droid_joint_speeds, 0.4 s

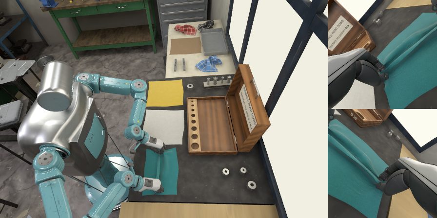R joints 87 63 -97 127 -146 66 -101, 490 -246 15, 2 0 -100, 100 0 2, 0, tips 16 41 123, 21 54 125, 4 54 124. L joints 86 8 -95 102 35 -90 96, 491 -41 14, 2 0 -100, -100 1 -2, 0, tips 16 -43 122, 19 -57 124, 3 -54 123. Torso joints 222. Base. Camera 663 -535 1005, -12 63 -77, 99 4 -12

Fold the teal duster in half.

[0.07, 0.03, 0.04, 0.06, 0.12, 0.07, -0.06, 1.00, 0.002, 0.003, -0.001, -0.001, -0.003, -0.001, 0.000, -0.003, -0.001, 0.05, 0.00, 0.06, 0.05, 0.07, -0.08, -0.02, 1.00, 0.001, -0.003, 0.000, 0.000, 0.003, -0.001, 0.000, 0.003, 0.001, 0.000, 0.000, 0.000, 0.000]
